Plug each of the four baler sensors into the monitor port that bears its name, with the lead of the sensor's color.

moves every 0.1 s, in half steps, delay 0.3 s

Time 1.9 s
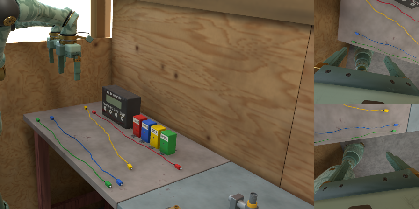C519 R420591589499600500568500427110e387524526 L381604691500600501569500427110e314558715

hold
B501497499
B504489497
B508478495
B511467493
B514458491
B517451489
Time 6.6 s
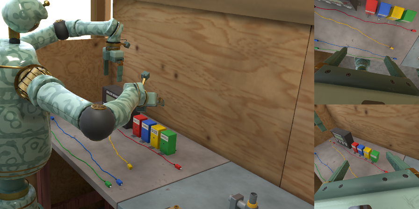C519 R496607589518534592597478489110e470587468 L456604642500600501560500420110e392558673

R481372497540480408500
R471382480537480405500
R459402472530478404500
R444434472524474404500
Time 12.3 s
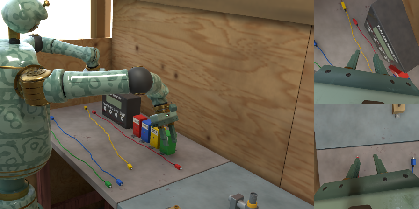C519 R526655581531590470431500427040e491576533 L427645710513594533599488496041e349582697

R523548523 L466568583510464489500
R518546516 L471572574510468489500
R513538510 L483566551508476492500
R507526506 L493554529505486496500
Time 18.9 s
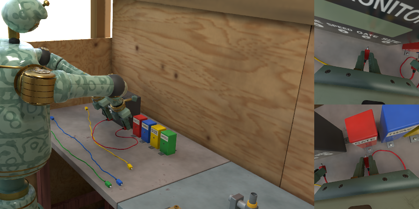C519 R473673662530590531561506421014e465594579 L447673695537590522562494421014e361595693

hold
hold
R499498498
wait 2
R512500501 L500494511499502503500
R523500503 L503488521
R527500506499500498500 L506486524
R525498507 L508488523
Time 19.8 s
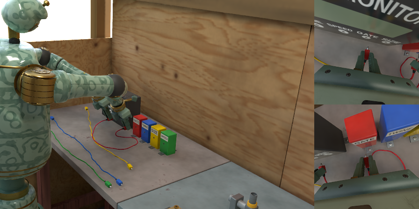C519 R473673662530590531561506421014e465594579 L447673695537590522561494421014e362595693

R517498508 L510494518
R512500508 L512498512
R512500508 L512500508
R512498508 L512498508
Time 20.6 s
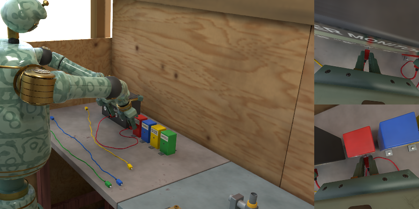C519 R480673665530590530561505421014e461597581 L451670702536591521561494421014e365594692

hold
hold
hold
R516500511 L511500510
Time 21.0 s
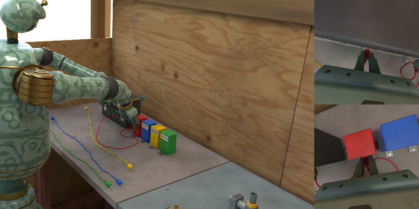C519 R481673666529591529561505421014e459598583 L452670703535592520561494421014e366595692

R510500507 L507500506
R503500503 L503500501
R499500498 L497500499
R499500498
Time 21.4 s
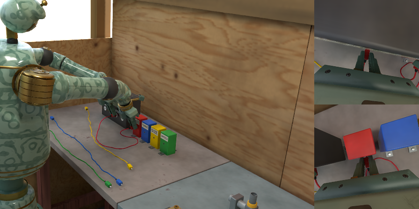C519 R481673666530591529561505421014e460597582 L452670703535591520561494421014e366594692

L499500498
R499498498
hold
hold
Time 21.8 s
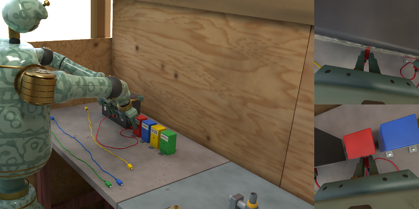C519 R481673666531590530561505421014e462596581 L452670703536591521561494421014e364594693

R499498498500500500510
R499498498500500500508
R499498498
hold
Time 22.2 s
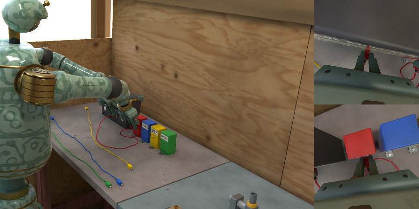C519 R481673665531590530561505421024e462596581 L452670703536591521561494421014e364594692

R497500499
R494498496
R490498493
R495498493
hold
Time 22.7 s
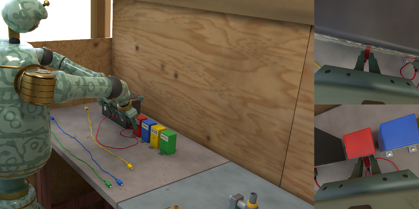C519 R481673665531590530561505421022e462596581 L452670703536591521561494421014e364594692

hold
R497500499500502500478
hold
hold
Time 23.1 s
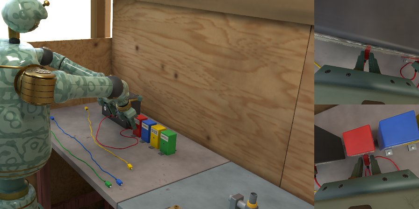C519 R480673664531590530561505421022e463596580 L452670703537591521561494421014e364594692

hold
R500498500
hold
hold
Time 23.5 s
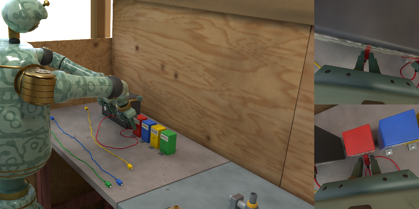C519 R480673664531590530561505421020e463596580 L452670703537591521561494421014e364594692

R505498502
R510498507
R516498511500500500500
R519498513
R518498512 L497498497
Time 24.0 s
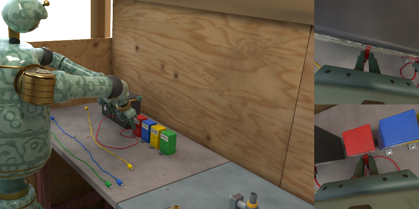C519 R480673665531590530560505421014e462596581 L452670703537591521561494421014e364595692

hold
hold
R511500506
R508500503
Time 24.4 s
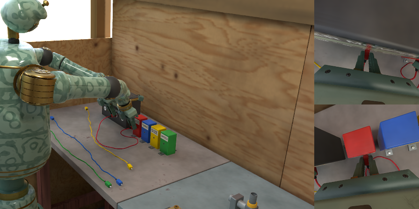C519 R480673665530591528561505421014e461597582 L452670702537590522561494421014e364595692

R503500501504500498500
R499500498
R497500497
hold
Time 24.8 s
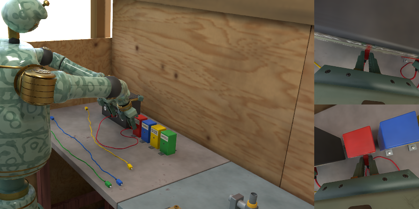C519 R480673665530591529560506421014e462596581 L452670702537591521561494421014e364595692

hold
R497500497498500501526 L497500499498500501526
hold
hold
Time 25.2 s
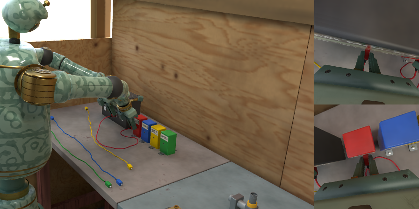C519 R480673665531590530561506421014e463596581 L452670702537591521561494421014e364594693

hold
R499494498 L497496499
R495480489500502500500 L489486494
R488464473500506500500 L476476491501496502500
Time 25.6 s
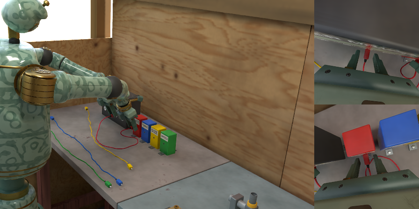C519 R480673665530591530561506421040e462596581 L451671702536591520561494421040e364595692

R483456446500518500500e545458469 L455470487501488502500
R480458426500528500500 L435466487501480502500
R482466414498534501500 L423470488501474502500e442474512
R484474409496538502500 L419478490501472502500e443476510
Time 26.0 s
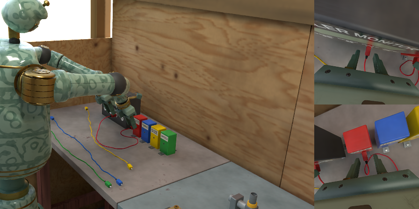C519 R478667659532591528555506417040e469589576 L446667701535591522564494423040e359592694

R485482406498538501500 L418484492501470502500
R487490405498536501500 L416486493501470502500
R489492405496536502500 L416488493501470502500
R489494405496538500500 L417490495501470502500
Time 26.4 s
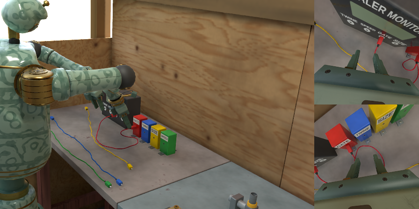C519 R474661640538591518532505405040e477581568 L429661699529591529578495438040e347587697

R491498406496538500500 L415494496499470503500
R491500406496538502500 L415496496500470504500
R490502404498538501500 L415498496502470504500
R490502404498536501500 L415498496501470502500
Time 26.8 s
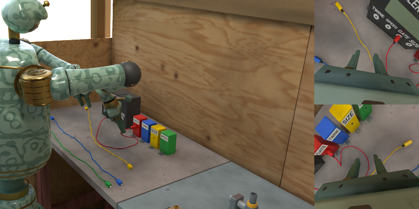C519 R471660617541591504502504400040e481576560 L409659698520591536591496459040e333586696

R491504406496536502500 L415500496501470502500
R491506406496538500500 L416502498502470504500
R493508405496538500500 L416504498500470504500
R493510405498536501500 L416504498499470503500
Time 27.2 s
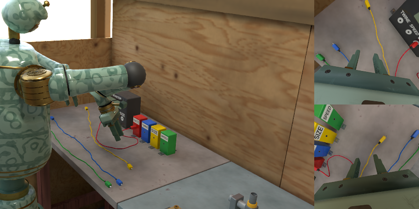C519 R469660599540591494479503402040e486575551 L393659698512591540597497478040e320586694

R493512405498536501500e517520444 L418506497501470502500
R493512405496538500500 L418510497502470504500
R494514407496538500500 L418514497502470504500
R494518407498536501500 L419518499501470502500
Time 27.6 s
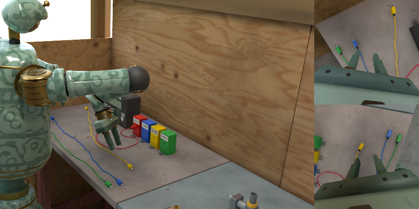C519 R467662579537591482453502412040e489578540 L375660697501591541600498500040e307586689

R494520407498536501500 L423524499501470502500
R494524411498534501500 L429528498501472502500
R496526432497526499500 L451530498501480502500
R497526453497518499500 L473530499501488502500
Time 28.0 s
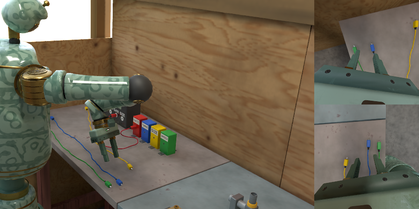C519 R466666558530591471430500428040e492582525 L357664697491591541597500523040e297585683

R498516477498510501500 L489518500500494500500
hold
hold
hold
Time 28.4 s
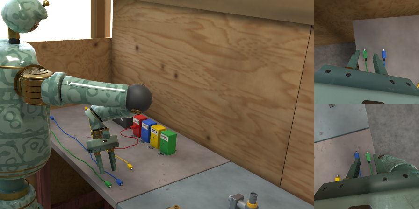C519 R465671548525591466421500439040e491586517 L350670697486591540594500533040e295585682

R501514502500498500495 L502516499500502500497
R500532500501498497489 L502534499500504500494
R500544500 L504548498500506500500
R499546498500498500500 L501550497500506500500
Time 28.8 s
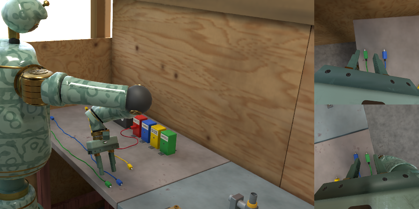C519 R465672548525591466421499439036e491586517 L350671697486591540595500533037e296585682

R499538498 L501540497
R499526498 L499528498
R500514500 L500514500
R500504500
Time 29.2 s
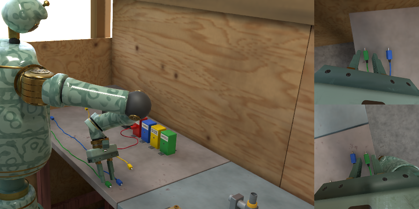C519 R465681547526591467421500438029e491592519 L351681697487591541596500529034e301588685

L499500498
R500498500500500500471 L499500498500500500466
hold
hold
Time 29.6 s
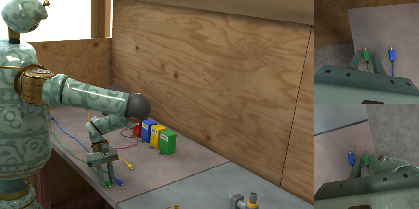C519 R465683547526591467422500438027e491594520 L351683697487591541596500529034e302588686

hold
hold
R499500498
hold
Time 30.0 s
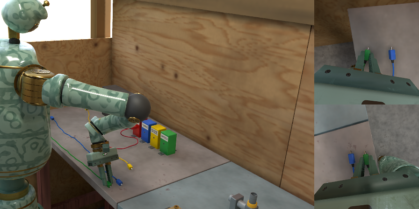C519 R465683547526591467422500438014e491594520 L351683697487591541596500529014e302588686

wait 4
L499500503
hold
hold
hold
R505480511500494500500 L507484501500504500500
R510464524500486500500 L518470501500508500500
R519462538500476500500 L538464503500516500500
R524468550500466500500 L559466505500524500500
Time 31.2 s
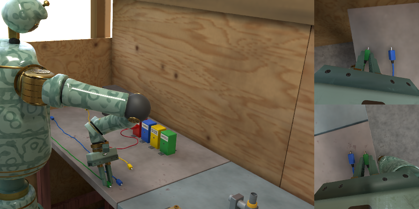C519 R465682548527591467423500437014e491592520 L351682697488591541596500528014e301588686

R529474557500462500500 L570472506500530500500
R530480559502462499500 L574478505500530500500
R530484559502462499500 L574482505500530500500
R531486561500462500500 L577486506499532498500
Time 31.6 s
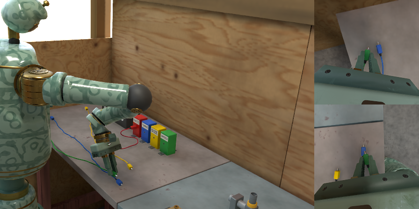C519 R471675558533591474439500421014e491585526 L362675698494591542599500512014e305588688

R531488561500462500500 L578490507499532498500e548498520
R531490561502462499500 L578490507499530498500
R533492560502462499500 L576490508500530500500
R533494560500460500500 L575494506500532500500
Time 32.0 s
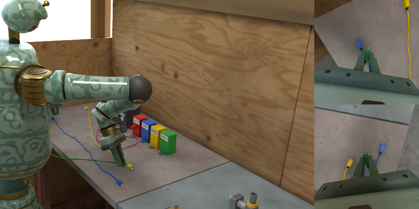C519 R478672573540591486467500406014e491580531 L381672699506591542599500486014e314589692

R531494561500462500500 L577494506501530497500
R533494560502462499500 L578496507501530497500
R533496560502462499500 L576496508500532500500
R533498560502462499500 L576496508500532500500
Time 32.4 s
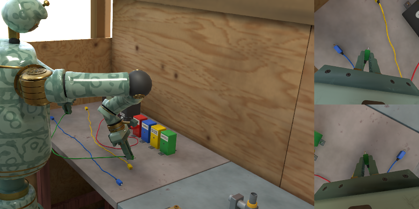C519 R485671584542591496492500400014e490577535 L396671700514591540594500467014e325589695

R532498558500462500500 L574498509499530498500e551498506
R534500557500462500500 L577500510499530498500
R534500557502462499500 L575500511499530498500
R535502559502462499500 L575502513502532499500
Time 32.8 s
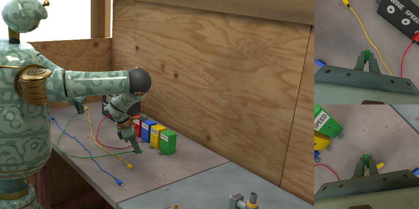C519 R492670597541591509521500402014e490577538 L413670702523591535584500446014e336590696

R536502556502462499500 L574504514502530499500
R537504554500462500500 L570506515499528498500
R534506546500470500500 L555506515499520498500
R529506537502480499500 L537506514500512500500
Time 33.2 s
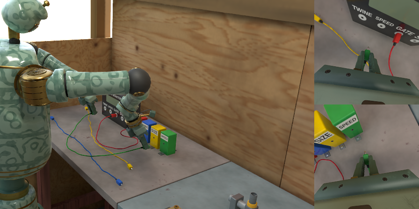C519 R500671610537591520548500412014e489578541 L429671705530591529569500428014e348591696

R516504521 L518504507500506500500
hold
R499498498
hold
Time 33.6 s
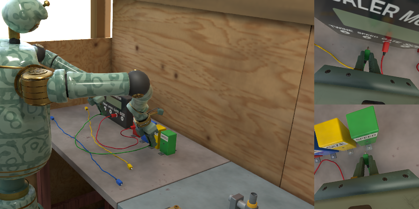C519 R506673618533591526561500421014e488581544 L438673707533591525561500421014e354592695

hold
hold
R514500496497500499500 L502498514502500499500
R528502494 L504498529
R529502501 L509500526
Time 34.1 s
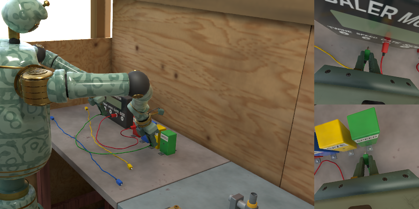C519 R506673618534590526561500421014e488581544 L438673707533591525561500421014e354592695

R525500507 L513500519
R517500510 L513498514
R514500511499498498500 L514496511e516494497
R514498511 L514498511502500499500
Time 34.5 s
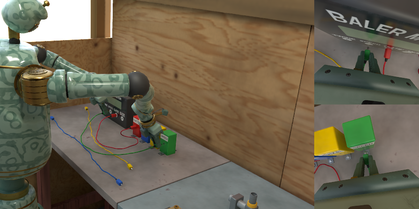C519 R512673618534591525561499421014e488582544 L440673713533591526561500421014e356593695

R517498514 L518500516
R522500515 L519500518
R525500517 L521500519
R523500518
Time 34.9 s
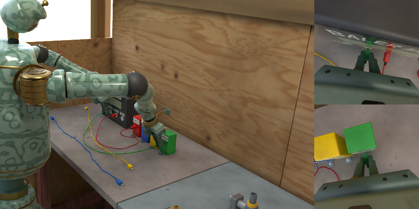C519 R514673619534591524562498421014e488583546 L442672714533591526561500421014e359592694

hold
hold
R513500510 L512500512
R507500506 L508500508
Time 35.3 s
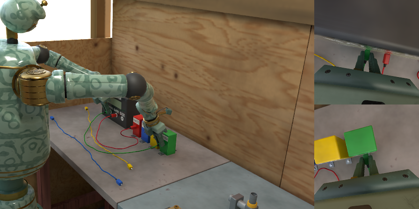C519 R515673620533591524562498421014e487584547 L443672714532591525561500421014e360593694

R503500501 L502500504
R497500499 L498500501
L497500499
hold
R499500498
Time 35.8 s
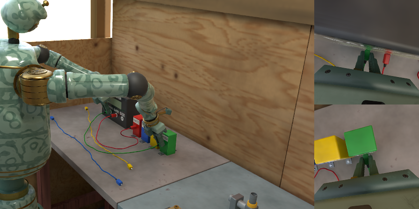C519 R515673620534591525562498421014e488583546 L443672714533591526561500421014e359592694

hold
hold
hold
R497500499500502500526 L497500499500500500526
hold
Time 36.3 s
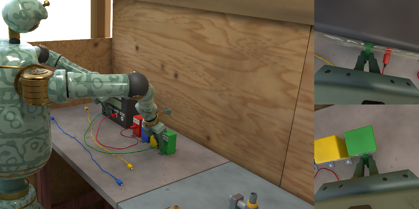C519 R515673620534590525562498421014e488583546 L443672714534590526561500421014e359592694

hold
hold
R495490493500502500500 L497490499500498500500
R485474485500508500500 L492478497
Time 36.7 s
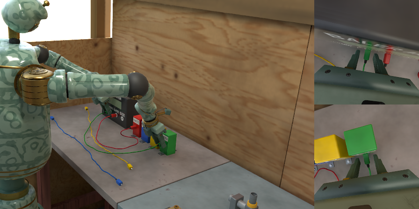C519 R514673620535590525561498421040e488583546 L442673714534590526561500421040e358593694

R477466477500518500500 L484466498500492500500
R474466475500528500500 L475458502500482500500
R475474474500534500500 L470458511500476500500
R478480475500536500500 L469466518501474502500
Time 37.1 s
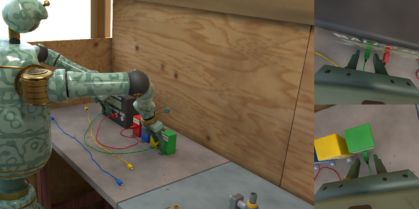C519 R511668617537590522553498415040e488579544 L440667714533590528565500424040e356590695

R478484475500538500500 L469474520499472503500
R475486474501538502500 L468478523498472501500
R475488474500536500500 L468482527500472500500
R477488473500536500500 L469486529500472500500
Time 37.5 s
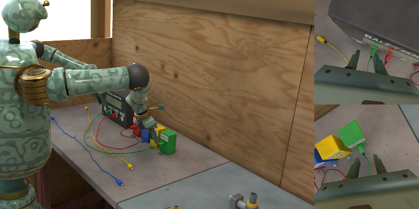C519 R507664612541590512531499405040e488574544 L434661718527591533577501436040e352586696

R477490473500536500500 L470490531500472500500e492488501
R476492471498536501500 L470492531500472500500e494488501
R476494471498536501500 L470494531500472500500
R476494471500538500500 L468498532500472500500
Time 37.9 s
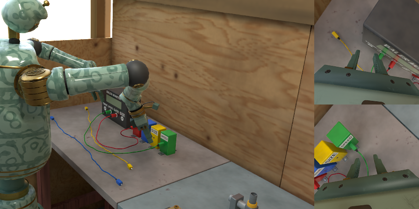C519 R501662605543590500501499400040e487572545 L427658725518591538590500456040e349584697

R476496471500538500500 L469500533501472502500
R476498471500536500500 L471500533500474500500
R476500471501536502500 L471502533500474500500
R476500471501536502500 L469506533502472499500
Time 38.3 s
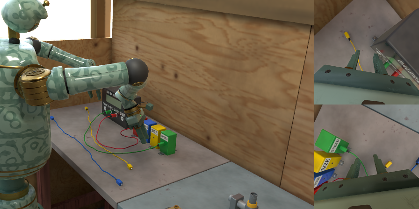C519 R497661600542590489476499403040e487571546 L421657731511591541597500474040e348583697

R476502471500538500500 L473508534502472499500
R478504470498538501500e503512497 L473508534500472500500
R478506470498536501500e504514494 L472510532500472500500
R478508470500536500500e504516494 L472514532501472502500
